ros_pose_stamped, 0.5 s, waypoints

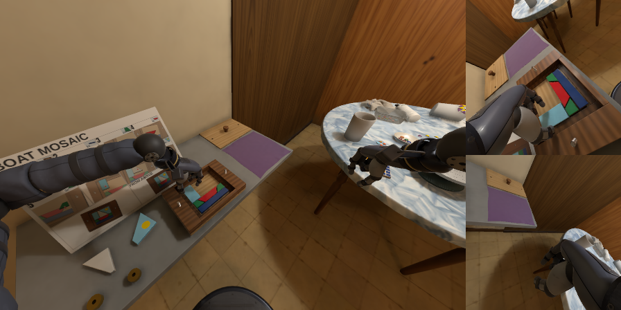R 417 -358 174, 0 0 -100, 100 0 0, 15, tips 15 26 124, 15 68 125, 7 44 74, -10 40 66, -21 39 59. L 467 150 59, -14 15 -98, -67 71 20, 27, tips 15 -18 124, 15 -76 125, 6 -44 74, -10 -40 65, -21 -40 59. Base. Camera 133 -1 523, 73 0 -68, -1 -100 0
right_pose: {position: {x: 0.4165, y: -0.3582, z: 0.1737}, orientation: {x: 0.706, y: 0.708, z: -0.001, w: 0.002}}
right_gripper: {position: 0.0151}
right_thumb: {thumb_x: 0.0153, thumb_y: 0.0258, thumb_z: 0.1238}
right_index: {index_x: 0.0154, index_y: 0.0683, index_z: 0.1252}
right_middle: {middle_x: 0.0065, middle_y: 0.0435, middle_z: 0.0743}
right_ring: {ring_x: -0.0098, ring_y: 0.0401, ring_z: 0.0662}
right_little: {little_x: -0.0210, little_y: 0.0386, little_z: 0.0593}
left_pose: {position: {x: 0.4666, y: 0.1504, z: 0.0594}, orientation: {x: 0.368, y: -0.924, z: -0.095, w: 0.036}}
left_gripper: {position: 0.0274}
left_thumb: {thumb_x: 0.0151, thumb_y: -0.0176, thumb_z: 0.1245}
left_index: {index_x: 0.0154, index_y: -0.0763, index_z: 0.1254}
left_middle: {middle_x: 0.0061, middle_y: -0.0438, middle_z: 0.0738}
left_ring: {ring_x: -0.0098, ring_y: -0.0403, ring_z: 0.0650}
left_little: {little_x: -0.0214, little_y: -0.0395, little_z: 0.0587}
base: {forward: 0.0000, left: 0.0000, turn_left: 0.000}

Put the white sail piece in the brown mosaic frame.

right_pose: {position: {x: 0.4165, y: -0.3581, z: 0.1737}, orientation: {x: 0.706, y: 0.708, z: -0.001, w: 0.002}}
right_thumb: {thumb_x: 0.0154, thumb_y: 0.0256, thumb_z: 0.1238}
right_index: {index_x: 0.0153, index_y: 0.0673, index_z: 0.1251}
right_middle: {middle_x: 0.0065, middle_y: 0.0437, middle_z: 0.0744}
right_ring: {ring_x: -0.0099, ring_y: 0.0400, ring_z: 0.0656}
right_little: {little_x: -0.0208, little_y: 0.0389, little_z: 0.0585}
left_pose: {position: {x: 0.4664, y: 0.1513, z: 0.0701}, orientation: {x: 0.368, y: -0.924, z: -0.096, w: 0.037}}
left_gripper: {position: 0.0278}
left_thumb: {thumb_x: 0.0150, thumb_y: -0.0162, thumb_z: 0.1245}
left_index: {index_x: 0.0155, index_y: -0.0775, index_z: 0.1258}
left_middle: {middle_x: 0.0060, middle_y: -0.0438, middle_z: 0.0740}
left_ring: {ring_x: -0.0098, ring_y: -0.0404, ring_z: 0.0661}
left_little: {little_x: -0.0208, little_y: -0.0396, little_z: 0.0595}
